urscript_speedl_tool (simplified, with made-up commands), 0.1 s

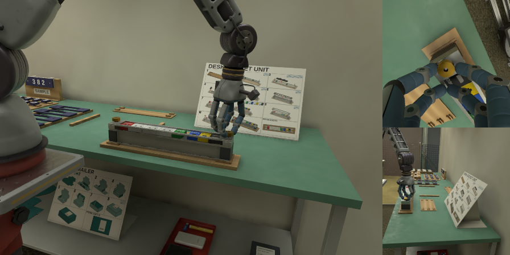R 108 222 699, -5 100 5, -74 0 -67, 24, tips 19 -19 146, 18 21 146, -18 8 145, -18 -7 146. Base. Camera 322, 1 30 95, 100 -4 0

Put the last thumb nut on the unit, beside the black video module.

speedl(in_tool([0.008, 0.036, -0.001, -0.14, 0.00, -2.06]), a=5)
rq_move(177)
set_thumb([0.000, -0.043, 0.003])
set_index([0.000, 0.016, 0.003])
set_middle([0.000, 0.055, 0.002])
set_ring([0.000, -0.065, 0.002])
set_base([0.000, 0.000, 0.00])
